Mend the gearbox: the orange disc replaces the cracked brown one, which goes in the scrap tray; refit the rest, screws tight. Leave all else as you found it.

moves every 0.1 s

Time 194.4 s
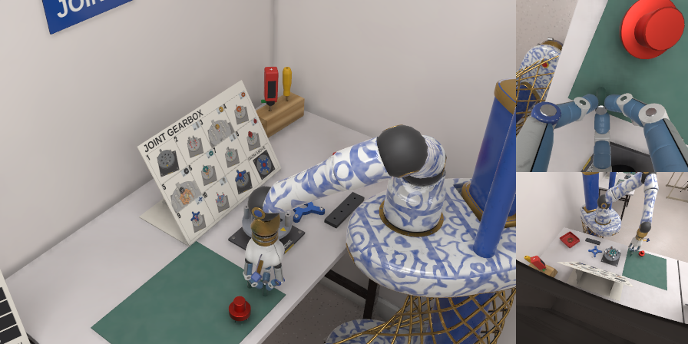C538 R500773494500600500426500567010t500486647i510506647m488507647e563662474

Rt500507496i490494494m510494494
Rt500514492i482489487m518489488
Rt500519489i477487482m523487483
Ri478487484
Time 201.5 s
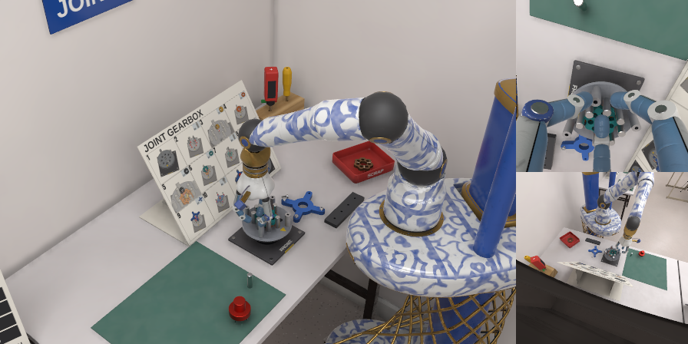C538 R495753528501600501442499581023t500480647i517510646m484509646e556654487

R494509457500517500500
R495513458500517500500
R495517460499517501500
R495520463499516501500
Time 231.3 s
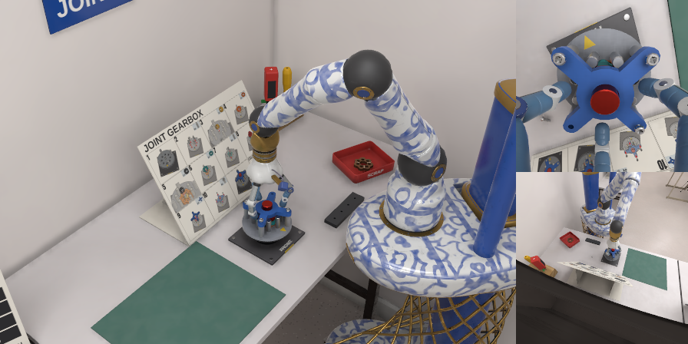C538 R501758549500600498400500500074t500453646i546527646m471517646e551644513

Ri499499500m489506500
Ri497498500
Ri496498500
Ri496498500
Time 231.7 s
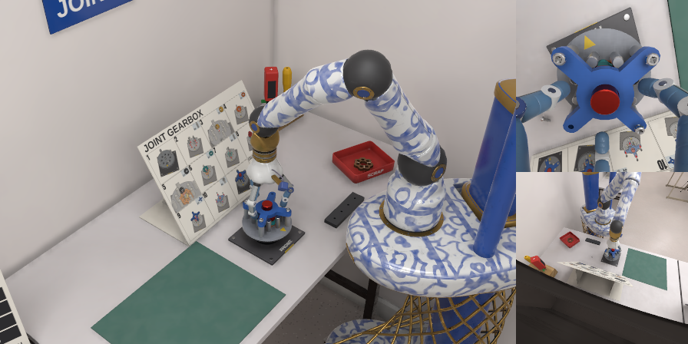C538 R501758549500600498400500500081t500453646i545526646m460523646e551644513

Ri496498500
hold
hold
R500489500
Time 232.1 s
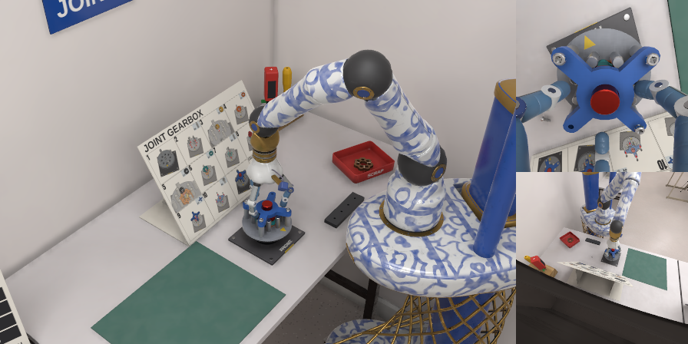C538 R501758549500600498400500500078t500453646i541524646m460523646e551644513

R500480500500501500500
R501478500500506500500
R501483502500511500500
R501488504500515499500e504499494
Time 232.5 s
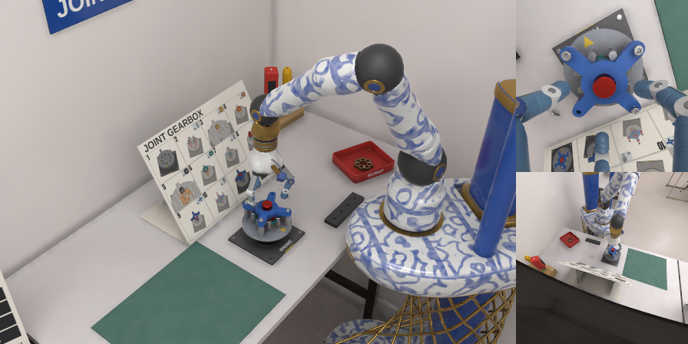C538 R501750550500600498401500510078t500453646i541524646m460523646e556641513

R503491507500518499500t500503500i498499500m502499500e502501494
R505493510500520499500t500508500i493496500m507496500e501501496
R507495514500520500500t500512500i490494500m510494500e500500499
R508498518501520500500t500511500i490494500m510494500
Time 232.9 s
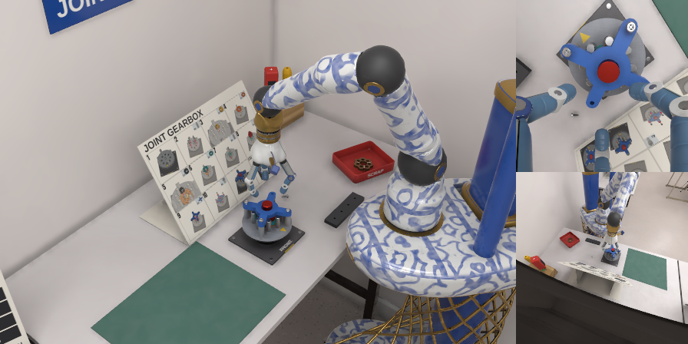C538 R503747554500600497407501538062t500462646i534520646m466519646e556641511

R510500520501520500500t500511500i490494500m510494500
R510501521500520499500t500511500i490494500m510494500
R510501521500519499500t500511500i490494500m509495500
R510502520501519500500
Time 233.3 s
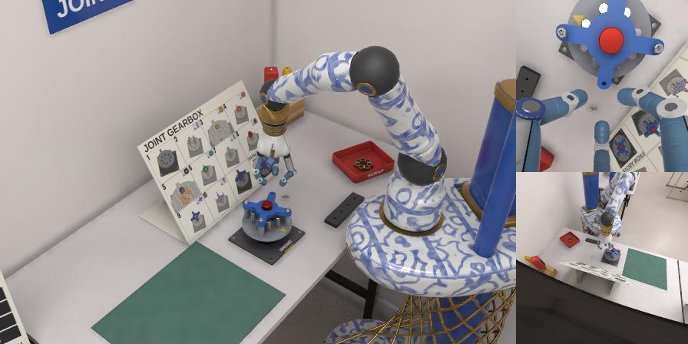C538 R507748563500600498422501562036t500475646i523513647m477513646e554642513

R510503520501519500500t500503499i495497498m505497498
R510503520500520500500t500501500i499499500m501500500
R508504519500520500500t500503501i497498501m503498501
R509506517501520499500i498499501e487509499
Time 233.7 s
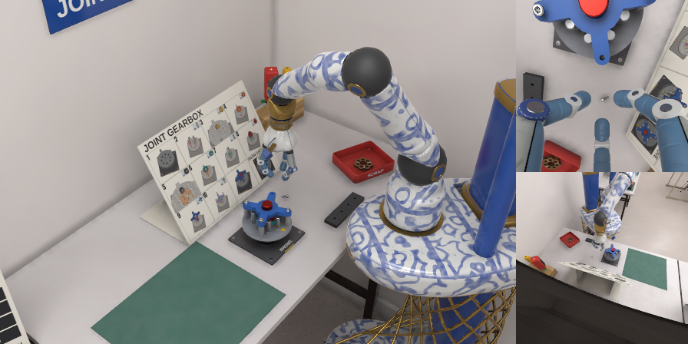C538 R511749571499600498443501582029t500478647i520511647m480512646e551643514

R508508515501520499500e485511498
R506511513500519500500t500505498i493496497m506496497e485510501
R506514513500520500500t500500499i499500500m501500500
R506516511501520500500t500499500
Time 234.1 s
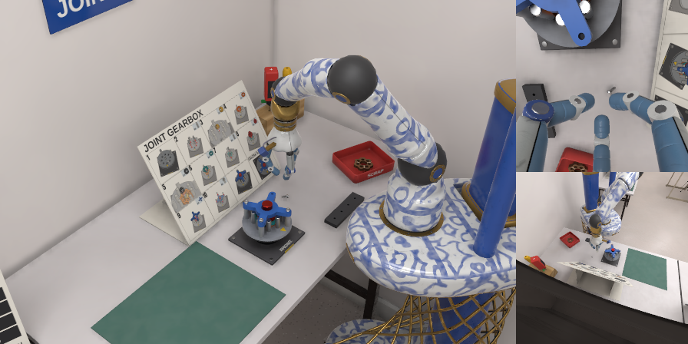C538 R514754577500600498469501595021t500481646i516509646m484509646e544648515

R505518509501520500500
R505518508500519500500
R505519509500519500500
R504519509501520500500
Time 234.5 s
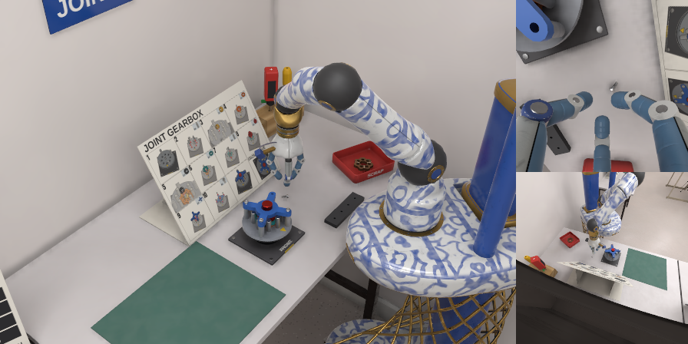C538 R516762580500600499497501600025t500480647i517510647m483510647e537653516

R504519508501520500500
R505519508500520500500e483517504
R505519509500520500500
R504519508501519500500
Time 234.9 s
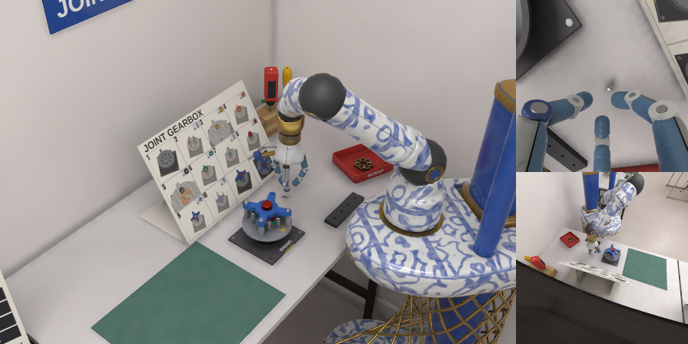C538 R518770584500600499526501597025t500480647i517510647m483510647e530660518

R504519508501519500500
R504519508500519500500
R504517508500518500500
R503510505500511500500
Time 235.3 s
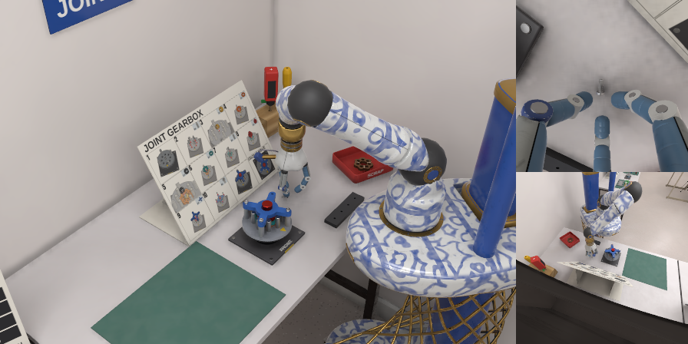C538 R519778587500600499550500587025t500480647i517510647m483510647e525666522

hold
hold
R500500500
R500501500
R500504498501501500500
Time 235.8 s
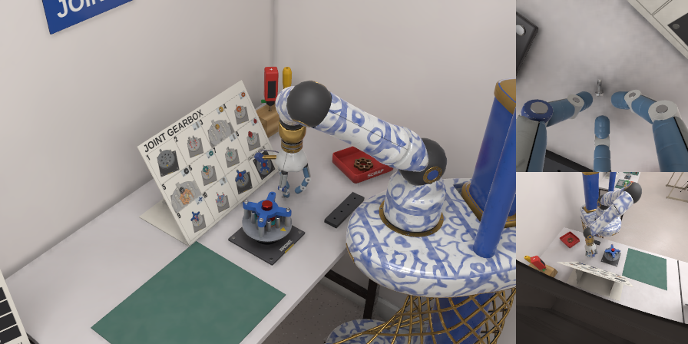C538 R519778587500600499550501586025t500480647i517510647m483510647e524667522

R500507497501502500500
R500508497501502500500
R500507499
R500506500
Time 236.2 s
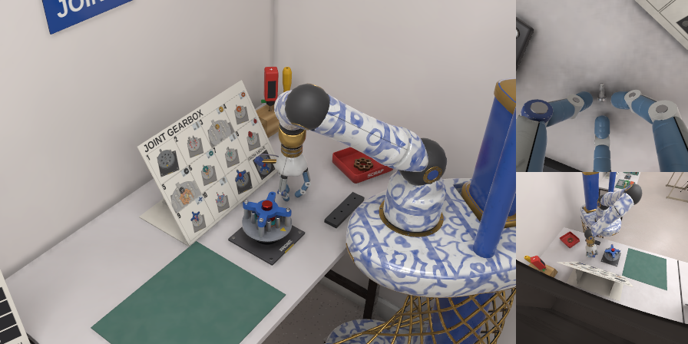C538 R519781586500600501552499585025t500480647i517510647m483510647e523668522

R500505500
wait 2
Rt500502500i498498500m502498500
Rt500505500i496497500m504497500
hold
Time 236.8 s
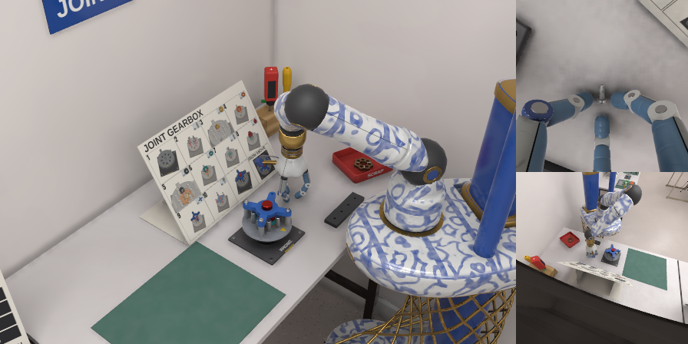C538 R519782586500600501552500585024t500480647i517510647m483510647e523669522

Rt500505500i496498500m504497500
Rt500505500i495498500m504498500
Rt500502499i496498498m503498498
Rt500506497i492496496m508496496
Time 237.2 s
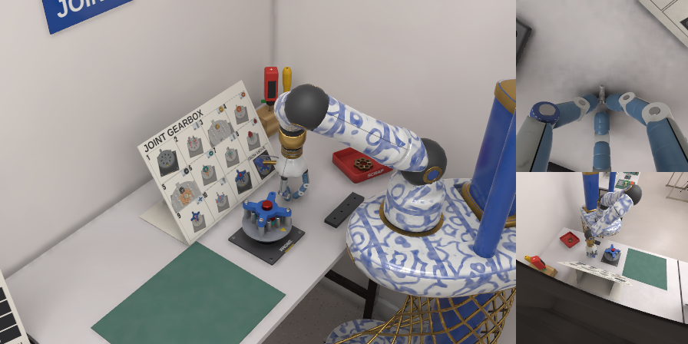C538 R519782586500600501552500585012t500486646i512507647m488507646e523669522

Rt500506497i492495496m508495496
hold
Ri496495498
hold
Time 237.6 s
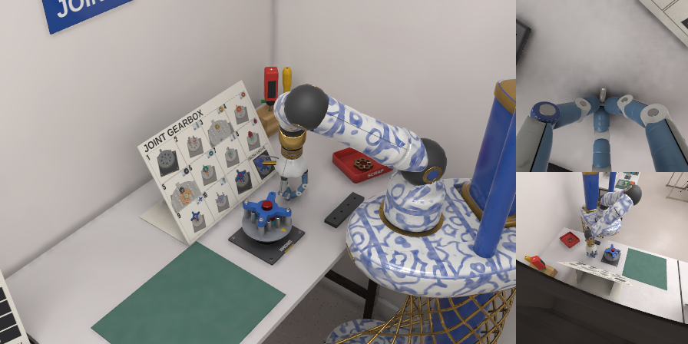C538 R519782586500600501552500585003t500488645i509507645m495502643e523669522

Ri497494497
hold
hold
R500499500
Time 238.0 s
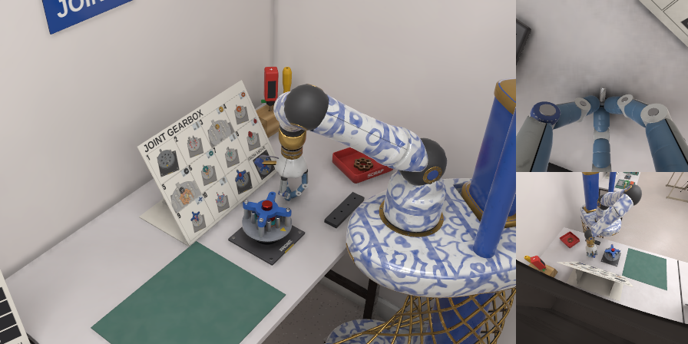C538 R519782586500600501552500585003t500488645i509507645m495502643e523669522

R500497500
R500494500
R500492500
R500492500
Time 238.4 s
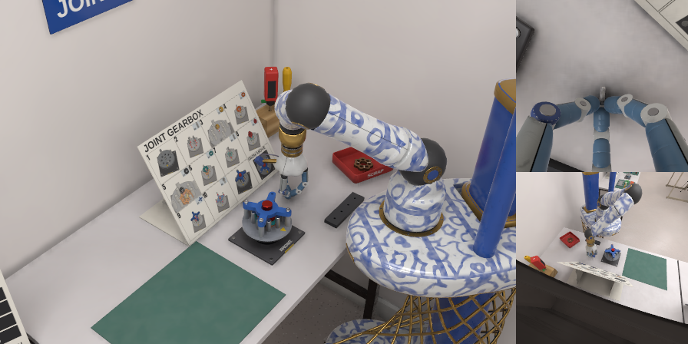C538 R519780586500600501552500585003t500488645i509506645m495502643e524667522

R500493500e501499496
R500495500
hold
hold
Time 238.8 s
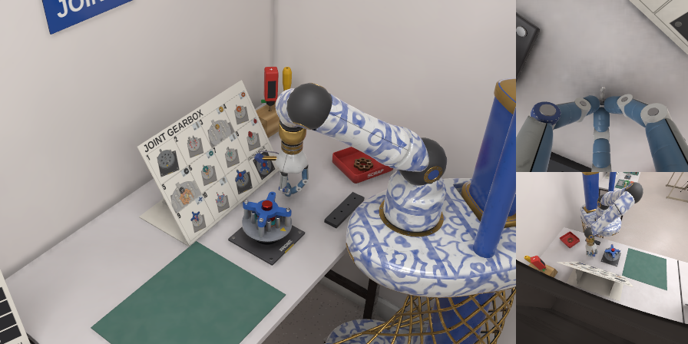C538 R519778586500600501552499585003t500488645i509506645m495502643e524667520

Ri497493497
R499499500499502499500
R499495500498508498500
R499491500496514496500i494499498
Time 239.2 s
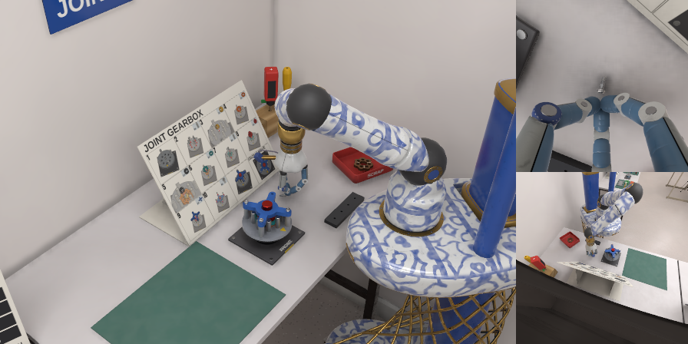C538 R519778586501600499556500583000t500490645i509501644m495502643e524667520

R499489500495517494500t500503499
R499489500495517494500t500497501i502505502m496503503
R499489500495518494500t500501500i498501500m500500501
R499489499495518494500t500503499i495499498m504498499
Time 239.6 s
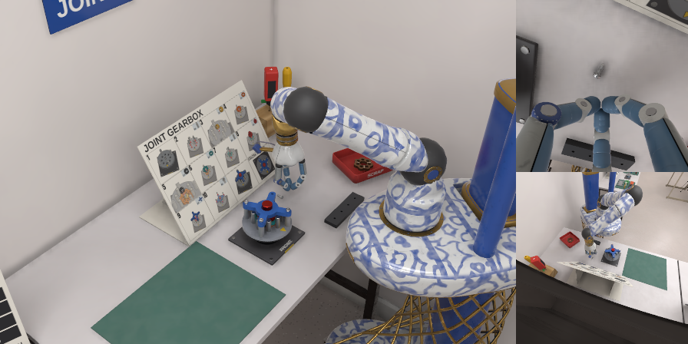C538 R519773586508599491575500566003t500489645i508504645m493504645e522670521

R499489499495518494500m505497497e494509505
R499489500495518494500t500498502i503502502m496502502
R499489500494517494500t500497502
R499489500494518494500
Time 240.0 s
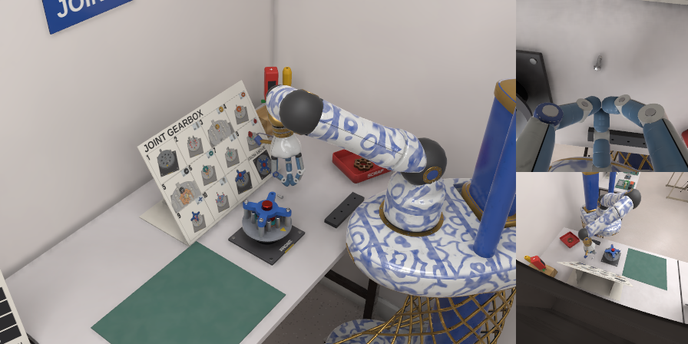C538 R519768585513597481589496545004t500489646i509505646m491504646e520672524

R499489500495518494500
R499491499495516495500
R500495499
R500498500
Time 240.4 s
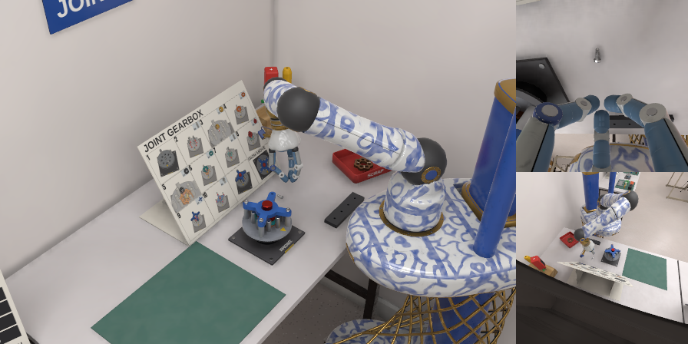C538 R519764585515595472596492526008t500488646i510506646m490505647e519673528

R500499500500500500500
R500500500
hold
Rt500496502i503502502m497502502
R500499500t500480506i518510506m482511506
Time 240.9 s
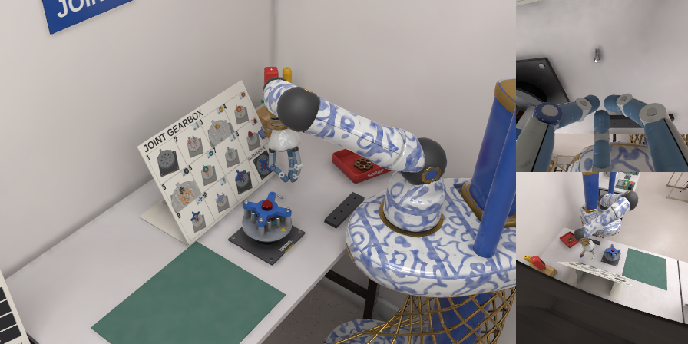C538 R519764585515595472596492526009t500488647i510506647m489506647e519673528

Rt500459506i537521506m463522506
Rt500448502i553530500m454527501
Rt500454497i539523498m460523497
Rt500471496i524514496
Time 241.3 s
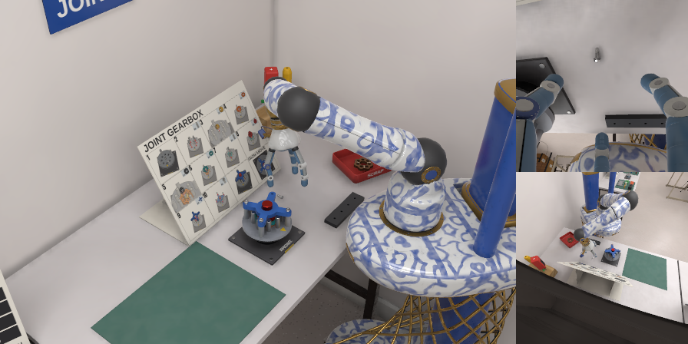C538 R519764585515595472596492526111t500436652i556532652m447531652e519673528

Rt500482495i515509495m482510495
Rt500492497
Rt500494497
R499503500502500501500t500508499i498499499m503499499
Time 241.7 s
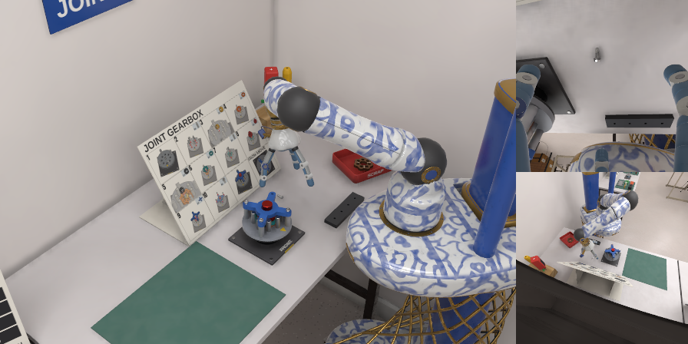C538 R519764585515595472596492526142t500419647i570540647m430540647e519673528

R498508499505501503500t500514499i491495499m509495499
R498511498507501504500i491495499m509495499
R498512498508501504500t500509499i491495499m508495499
R497513499508501504500t500505500i491495500m509495500
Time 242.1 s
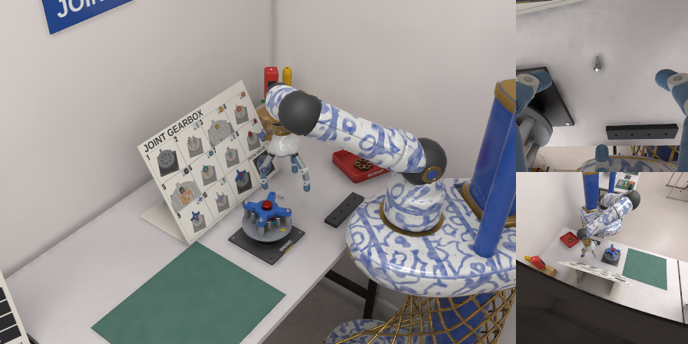C538 R518768584510597480597495524121t500434646i561535647m440535647e520673523

R497513499509501504500t500504500i490494500m510494500
R497512498509501504500t500504500i490494500m510494500
R497512498509501504500t500505500i490494500m510494500
R497512498508501504500t500506500i490494500m510494500
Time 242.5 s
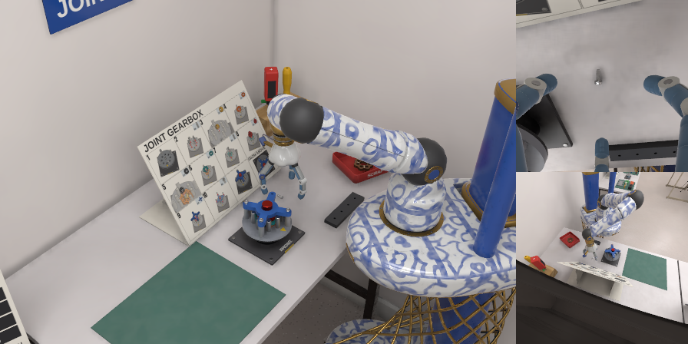C538 R516774584504600492598498522100t500439647i549528647m451528647e520674517

R498512499508500504500t500507500i490494500m510494500
R499509499506500503500t500508500i490494497m510494497
Rt500509500i490494493m510494492
R500501500501500501500t500508500i490494489m510494489
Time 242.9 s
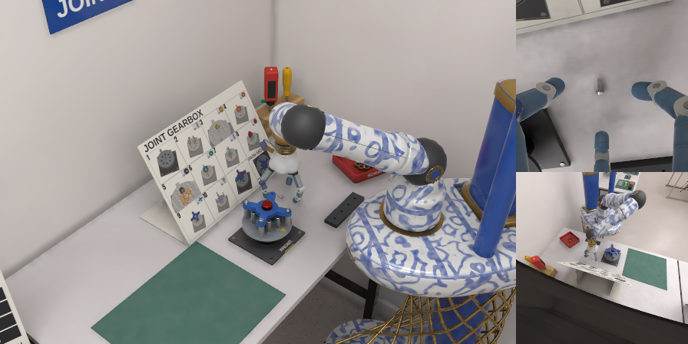C538 R515778584500600500598500521075t500448647i537521644m464521644e521675513

Rt500509499i489494489m511494489
Rt500511493i490494492m510494493
Rt500512490i490495496m510495496
Rt500512488i491495499m508495499
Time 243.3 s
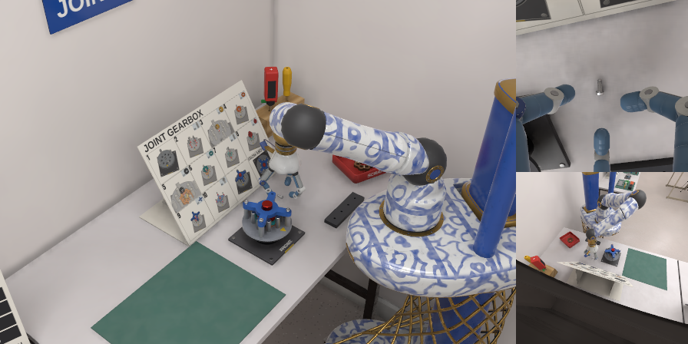C538 R515778584500600500598500521047t500461641i524514633m476514633e521675513

Rt500511491i495497499m505497499
Rt500509496i496498500m504498500
Rt500507499
Rt500505500
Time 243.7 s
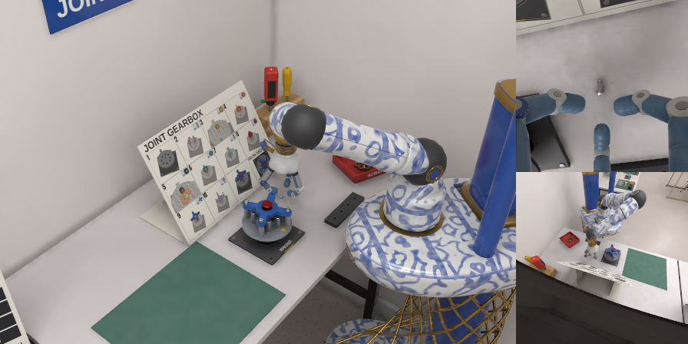C538 R515778584500600500598500521031t500473633i519511633m482511633e521675513

Rt500505500
Rt500503499i499499499m501499499
Rt500504499i496498498m504498498
Rt500500499i499499500m501499500
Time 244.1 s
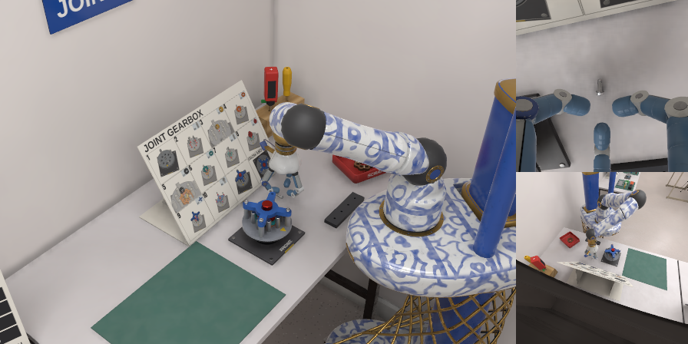C538 R515778584500600500598500521026t500478633i518510633m482510633e521675513

Rt500502499i497498499m503498499
Rt500501501i502501501m498501501
Rt500501501
R500505500
R499511500e495510500
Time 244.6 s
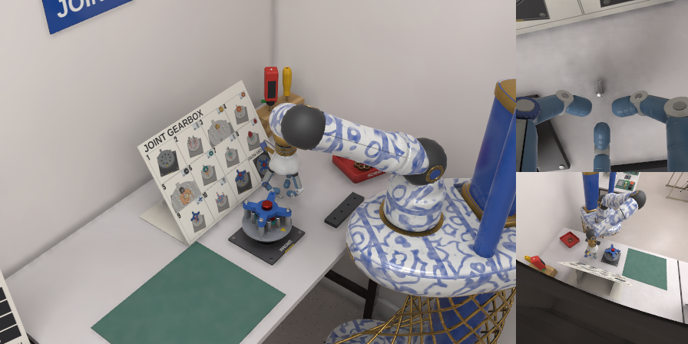C538 R515779584500600500598500521025t500480633i517510632m483510632e521675513

R499515499e494512501
R499514499
R500511500
R500508500500500500500
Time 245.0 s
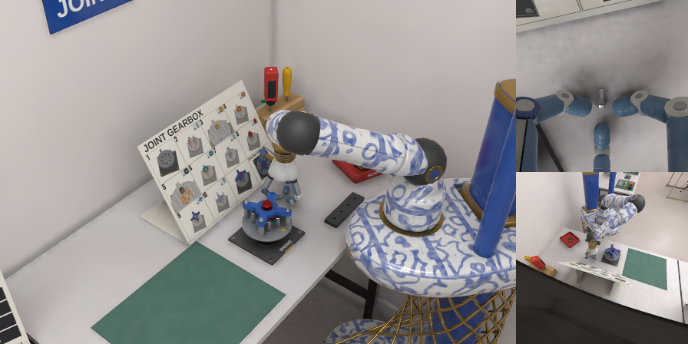C538 R515785584500600500598500521025t500480633i518510633m482510633e519679514

R500507500
R500507500
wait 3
R500501500t500502501i498499501m502499501
Rt500505500i496498500m504498500
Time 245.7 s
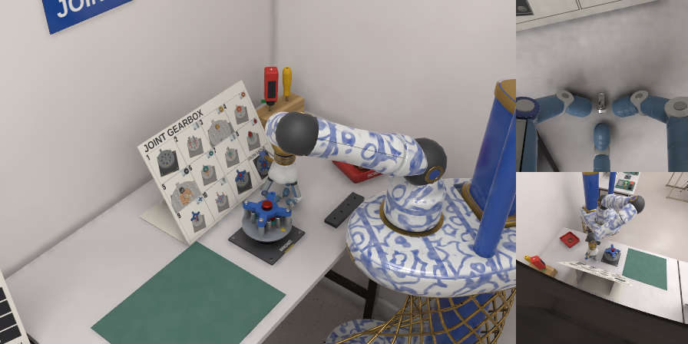C538 R514786584500600500598500522024t500480632i517510632m483510632e518680515

hold
Rt500504500i496497500m504498500
Rt500503501i496498501m504498501
Rt500503501i496498501
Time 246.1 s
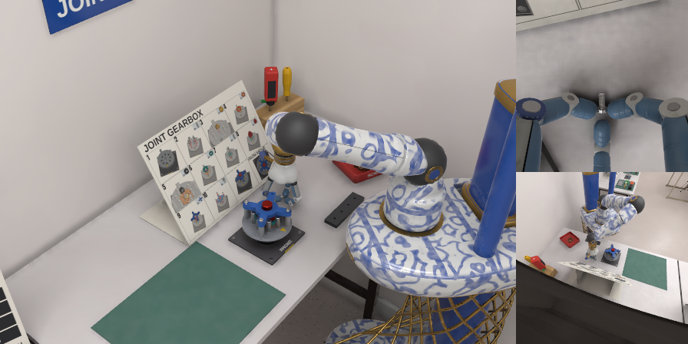C538 R515786584500600500598500522014t500485632i513508632m487508632e518680515

Rt500503500i496498500m504498500
Rt500499500i501500500m504497500
Rt500498500m504497500
Rm504497500
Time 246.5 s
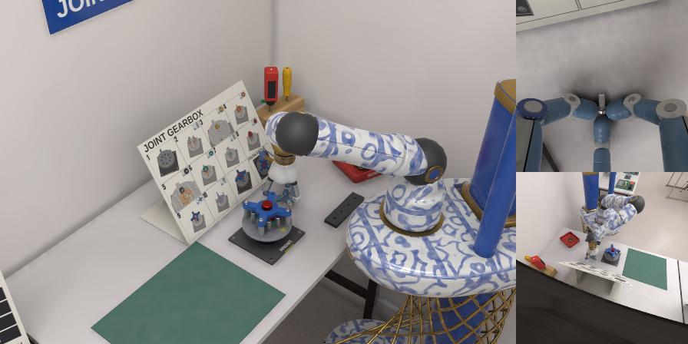C538 R515786584500600500598500522009t500486632i512507632m492505632e518680515

Rm504498500
Rt500500501i500499500m500501500
Rt500502499i497498498m501500498
Rt500503499i496497498m502499498
